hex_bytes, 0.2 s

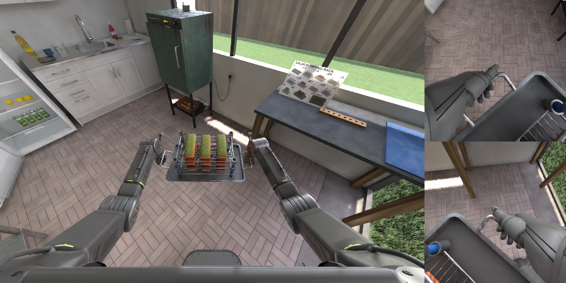R 176 679 469, -62 75 23, 79 59 17, 0, tips 53 81 67, 19 67 86, 4 60 87, -11 57 83, -26 56 73. L -246 680 471, 62 76 22, 79 -59 -18, 0, tips 54 -81 67, 19 -67 86, 4 -59 86, -11 -57 83, -27 -56 74. Base. Head 0 49. Camera 756, 0 76 66, 100 0 0

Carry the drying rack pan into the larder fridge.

800800800800800800FFF800800800800800800800800800800800800800800800800800800800800800FFF800800800800800800800800800800800800800800800A465CF954800800
